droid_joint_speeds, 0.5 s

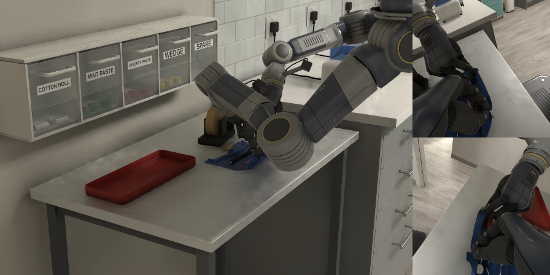R joints 32 77 -100 85 110 -54 -32, 421 -11 912, -27 2 -96, 17 98 -3, 0, tips 13 39 126, 23 46 124, 7 50 127, -10 43 56, -22 42 51. L joints 38 53 -68 80 87 -93 -50, 427 99 911, -28 3 -96, 2 100 3, 0, tips 16 -42 122, 23 -54 125, 6 -54 124, -10 -43 56, -22 -42 51. Torso joints 608. Base. Camera -151 1496 1443, 44 -84 -31, -89 -46 -1

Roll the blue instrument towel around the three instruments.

[-0.08, -0.04, 0.07, -0.23, 0.17, -0.19, -0.11, 1.00, 0.000, 0.000, 0.000, 0.000, 0.000, 0.000, 0.000, 0.000, 0.000, 0.000, 0.000, 0.000, 0.000, 0.000, 0.000, -0.14, 0.09, 0.04, -0.24, 0.10, -0.08, 0.00, 0.99, 0.000, 0.000, 0.000, 0.000, 0.000, 0.000, 0.000, 0.000, 0.000, 0.000, 0.000, 0.000, 0.000, 0.000, 0.000, 0.000, 0.000, 0.000, 0.000]
